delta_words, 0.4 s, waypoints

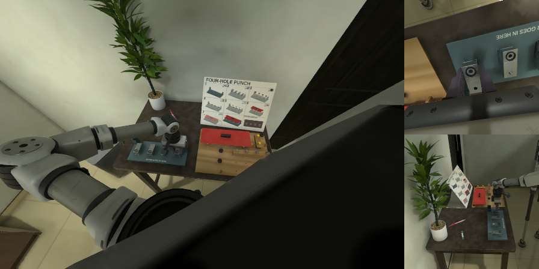R -132 636 365, 0 100 0, -99 0 11, 28. Camera 702, 0 80 60, 100 0 0

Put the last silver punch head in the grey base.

R down 10 tipaway 1 close 8
